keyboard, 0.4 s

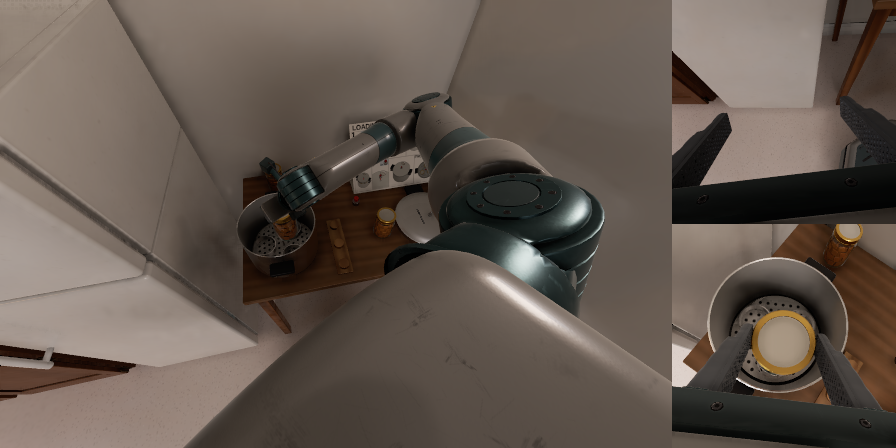R -158 571 434, -35 83 43, 77 -1 64, 72. L -450 715 -146, -24 75 62, 94 0 35, 128. Base. Head -44 56. Camera 1636, 0 83 56, 100 0 0

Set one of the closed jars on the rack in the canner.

R> f78 x10
